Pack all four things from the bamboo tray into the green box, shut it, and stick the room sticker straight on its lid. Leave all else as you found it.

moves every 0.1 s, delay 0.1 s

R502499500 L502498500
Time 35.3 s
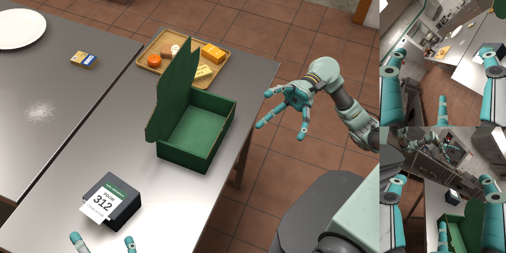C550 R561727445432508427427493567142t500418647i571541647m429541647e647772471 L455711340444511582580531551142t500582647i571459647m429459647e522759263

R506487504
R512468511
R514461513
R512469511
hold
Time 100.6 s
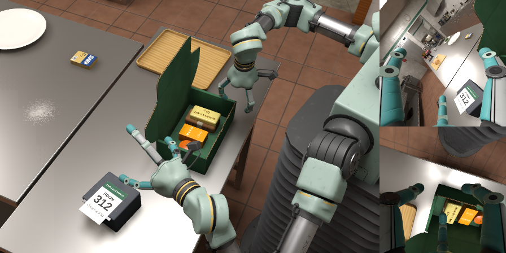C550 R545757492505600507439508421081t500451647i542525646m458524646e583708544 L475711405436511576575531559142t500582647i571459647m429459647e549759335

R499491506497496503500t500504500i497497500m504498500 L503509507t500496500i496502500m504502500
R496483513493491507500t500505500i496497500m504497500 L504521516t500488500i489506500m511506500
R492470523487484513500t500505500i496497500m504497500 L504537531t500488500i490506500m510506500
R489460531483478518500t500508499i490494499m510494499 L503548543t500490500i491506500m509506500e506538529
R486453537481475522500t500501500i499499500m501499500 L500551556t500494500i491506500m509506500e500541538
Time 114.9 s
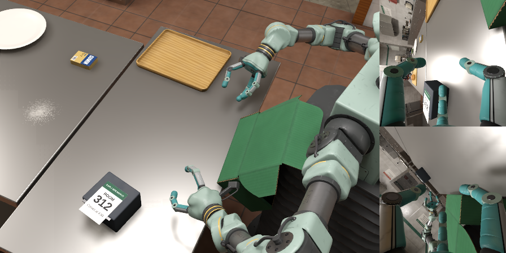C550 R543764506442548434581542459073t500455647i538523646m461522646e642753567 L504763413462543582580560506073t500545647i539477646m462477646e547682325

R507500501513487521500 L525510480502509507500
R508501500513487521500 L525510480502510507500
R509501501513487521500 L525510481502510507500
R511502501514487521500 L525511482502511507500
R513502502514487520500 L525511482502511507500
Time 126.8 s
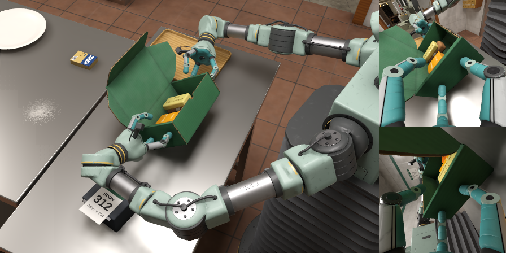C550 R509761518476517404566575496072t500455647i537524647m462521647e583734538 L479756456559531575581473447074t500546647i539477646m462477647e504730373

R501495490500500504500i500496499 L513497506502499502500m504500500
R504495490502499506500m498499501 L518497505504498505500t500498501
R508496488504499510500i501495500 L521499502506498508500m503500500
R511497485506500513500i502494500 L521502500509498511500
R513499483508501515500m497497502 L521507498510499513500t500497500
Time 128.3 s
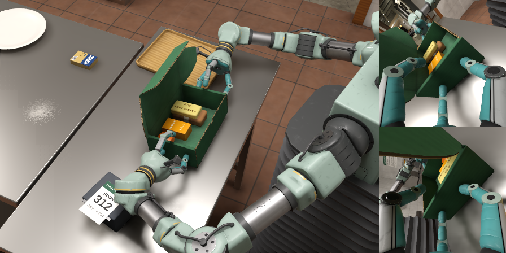C550 R521768511465530411524594523072t500455647i538522646m462521646e611754555 L492768449544533584580529447075t500547647i539477646m461478647e515732351

R505508488502500510500i504494501 L511508505506500507500t500494500m504500500
Rm495498501 L510506506
R501502489m495499501 L508503507503500502500t500493500m503500500
Ri505496501
Lm503501500
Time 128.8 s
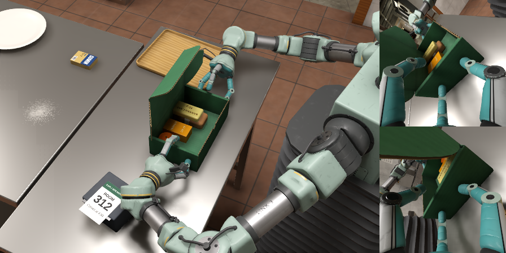C550 R523771510462531413516595526071t500455647i538520646m461521647e615757555 L494771448541533585577538448074t500546647i539477646m462476646e517732349

Ri505497502m494501501 L506500508t500494500
Ri505498502
Rt500502500i502497502m498500501 Lt500494500i499501500m503503500
R501499494t500505500i496498501m504499501 L504499504i496503500m504504500
R504498500m505499500 L501498498
R508497510t500505500i495499500 L498497490t500495500i496502500
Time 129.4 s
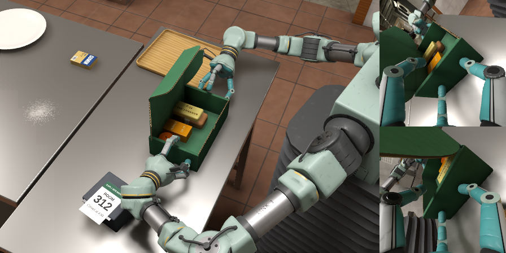C550 R523771510461531413516595526070t500457647i538520647m462520647e616758555 L494771448541533585577538448073t500545647i538478646m461476646e517732349

R512496521t500502499i496499499m504499499 L493495480t500495500i497502500
R514491530499502498500t500510498i486493497m512493497 L494490472504503508500i497501500m502502500
R514484532500505493500t500518495i478488493m521488493 L499486468507508519500t500485496i481511494m519511494
R512480530500507488500t500499501i501501501m499501501 L505482470510513529500t500499500i499500500m500501500
R510477528500509484500 L509480472512515535500t500501501m498499501
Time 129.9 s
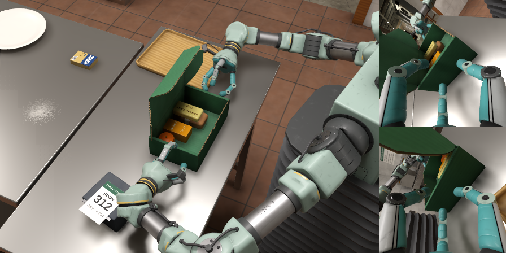C550 R526769517461530413517595525042t500470645i525514644m475514644e619756558 L492769441541532585573544448055t500537646i530483646m469482646e518729346

R507477526500510483500 L509479474513517537500t500506502
R505477525500510482500m495503501 L509478475513517538500i504498501
R504477523500511483500 L507478476512517538500
R503477522500511482500 L506477477512517539500
R501477520500511483500 L505476478512517539500
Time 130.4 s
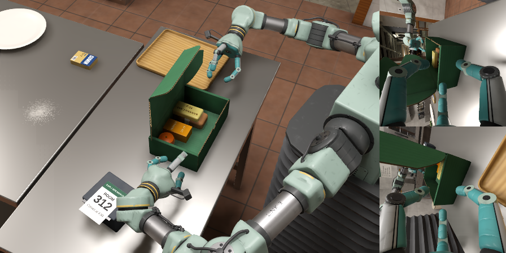C550 R528762527458539418540589522059t500462647i533519647m468519647e622748564 L495762431542538582533578447059t500538647i532481647m467481647e522720339

R499477518500511482500 L504476479511518539500
R496477515500511483500 L502475480510518539500
R494477513500512483500 L500474481508518539500
R492476509500512483500 L498472482506518539500
R490475506500512483500 L497470482504519539500
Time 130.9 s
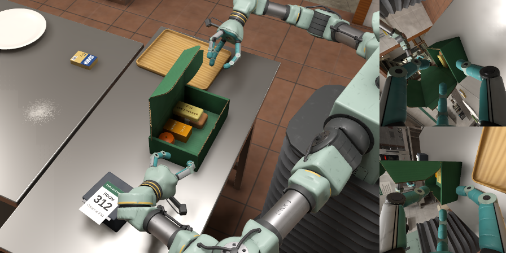C550 R527754534456549424562577514059t500462647i533519647m467519647e621738568 L495754423539547579479588457059t500538647i533481647m467481647e527709334

R489474503499513484500 L495468482501521539500
R487473500499513484500 L494467482498522538500
R486473497499514485500 L492465486496524537500
R485473495500514485500 L492465491495526535500
R485473494500515485500 L489467501497527534500
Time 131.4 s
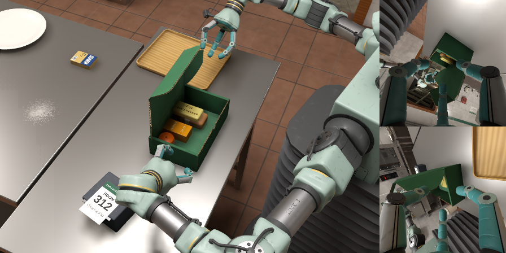C550 R522745536456557431578562501059t500462647i533519647m467519647e616729568 L492743416531564570430565472059t500538647i533481647m467481647e530702332

R485474492500514485500 L487471511499527533500
R485475491500515485500 L483475524503526534500
R485475490500514485500 L480479535506525534500
R485476489500515485500 L477482546509524535500
R485478489500515485500 L475484554510524535500
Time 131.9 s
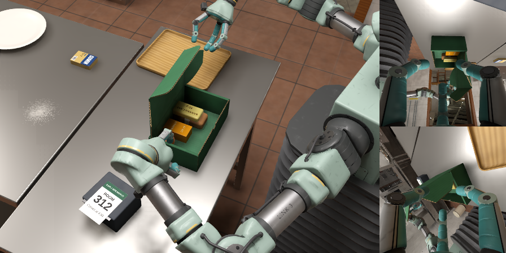C550 R516736533456566440588546486059t500462647i533519647m467519647e609719566 L486733420522576561404527502059t500538647i533481647m467481647e522713339

R485479487501515485500 L473486559511522535500
R485480488501514485500 L472488562512521534500
R488484489501511488500 L477491551510516527500
R493489493 L486494533507510518500
hold
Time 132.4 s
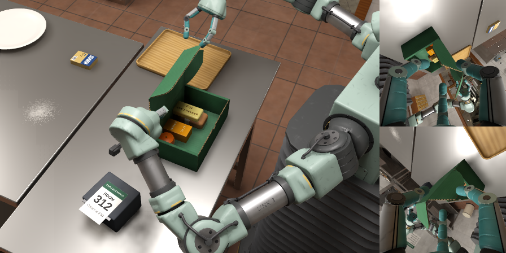C550 R509729529459575448591528469059t500462647i533519647m467519647e600708561 L475729441508574567406482531059t500538647i533481647m467481647e510722356

hold
hold
hold
R499509495498506499500e497515499 L499506509499502500500
R495518490497511498500 L496514518497503499500
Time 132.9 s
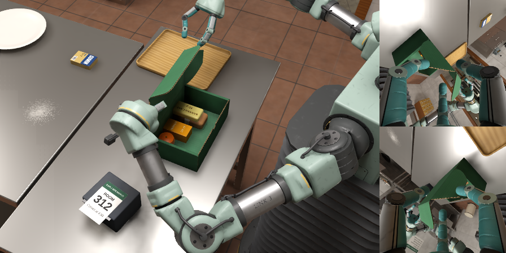C550 R509728528460576450591526467059t500462647i533519647m467519647e599706560 L473728445505572569409474534059t500538647i533481647m467481647e509723359

R491525486496513497500 L495520524496502498500
R488525486497512497500 L496522525496500497500
R488522487498509496500 L499521522497497497500
R489519488498508495500 L500520519497494496500
R492515491497510495500 L501517515497492495500
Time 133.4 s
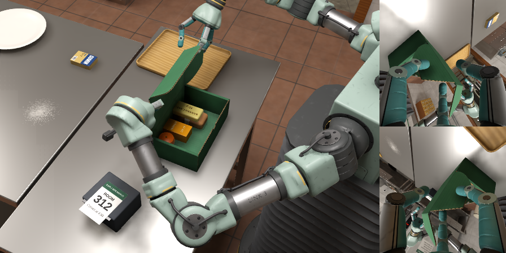C550 R505736524456576452586521454059t500462647i533519647m467519647e597714559 L472735453508575566409478536059t500538647i533481647m467481647e506726366

R495513492496512494500 L502515512498489494500
R499509494495515494500 L504510508498486492500
R502506495494518493500 L506507505499482491500
R506503495495521495500 L508502502500479493500
R507501495496523497500 L510501500501477495500
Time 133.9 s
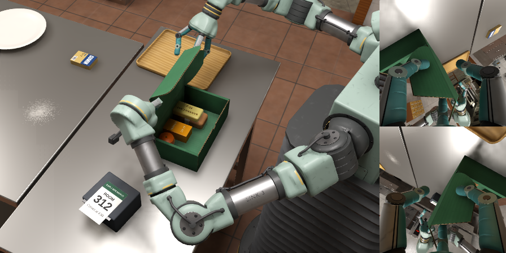C550 R502741521455577456579512440060t500462647i533519647m467519647e596717557 L472741457505576564404487523059t500538647i533481647m467481647e505729368

R508500494498524499500 L511500499501476497500
R508500493498524501500 L511499499502476498500i500499500
R508499493497524502500 L511499500503476498500
R508499492496523503500 L511499501504476499500
R507499490495523503500 L512499503505476498500m499501500
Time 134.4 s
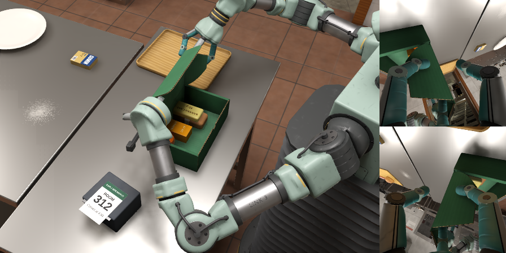C550 R504742520444577468558508419059t500462647i533518647m468519647e600720560 L474742457489575565401491493059t500538647i533483646m468480647e508732364

R505500489495523503500i500502500 L513499505506476498500i500497500
R503500487493522505500 L513499507509477498500i500496500m498502500
R502500486491519507500i499504500 L513500509512480498500
R501500488492513507500i499505500 L510499508510486498500i500494501m497502501
Li500493501
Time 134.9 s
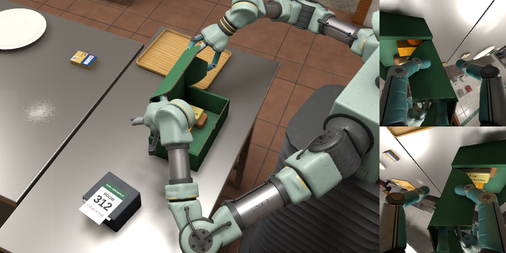C550 R505742516433572481532504405059t500462647i533516646m468519647e601725560 L478742458470570565407495463058t500538647i533484646m469481646e510736361

Ri499506500 L504499503503497499500m496501501
L502499502i499493501
Ri500506500
hold
Ri500506501
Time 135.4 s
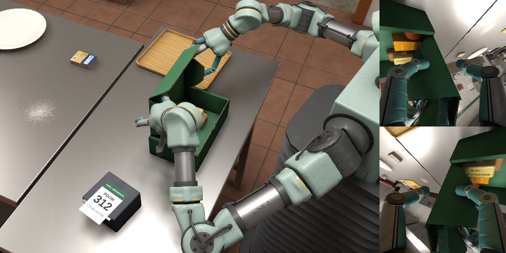C550 R505742514429568482525501403059t500462647i533518646m468519647e602728560 L479742459467567567410499457059t500538647i533481647m467482647e511738361

Lm497500500
Li500496500
hold
Lm498500500
Rt500499500m499500500 Lt500501500m497499500
